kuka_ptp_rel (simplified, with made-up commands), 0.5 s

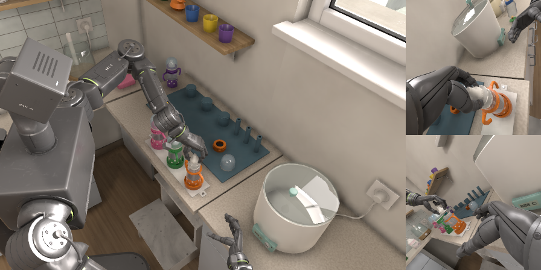R joints 40 25 -49 57 134 -72 -18, 498 -47 91, -64 76 -13, 76 65 0, 76, tips 13 -5 105, 18 83 105, 3 84 105, -10 84 102, -24 84 88. L joints 97 64 -114 135 42 -61 76, 441 192 154, 0 0 -100, -99 17 0, 25, tips 13 -20 104, 20 -57 105, 5 -58 105, -9 -35 47, -18 -35 43. Torso joints 823. Base. Camera 336 -524 1028, 12 68 -72, 99 -13 5

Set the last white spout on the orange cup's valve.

R: GRIP(76.2)
L: PTP_REL {A1 -2.41, A2 -0.31, A3 -0.67, A4 -0.94, A5 -3.10, A6 1.13, A7 1.10}
L: GRIP(10.5)
